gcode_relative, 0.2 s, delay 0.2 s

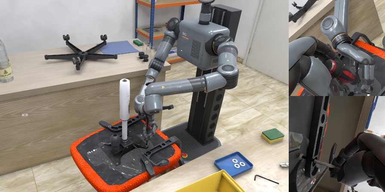R 564 220 696, 68 52 -51, -61 79 0, 0, tips 17 44 123, 24 53 125, 6 47 125, -13 47 120. L 571 232 827, -6 -6 -100, 18 98 -7, 44, tips 18 -19 123, 26 -77 124, 6 -80 124, -13 -41 61. Camera 1092 1025 1584, -45 -71 -54, -86 52 3

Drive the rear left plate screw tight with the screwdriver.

T1 G91 G1 X0.4 Y-0.9 Z0.0
T1 M100 (thumb) 0.0 -1.0 0.5
T1 M100 (ring) 0.0 1.2 0.5
T2 G91 G1 X1.2 Y-0.2 Z0.4 A1.3 B1.0 C16.8 S43.4
T2 M100 (ring) 0.2 0.1 1.3
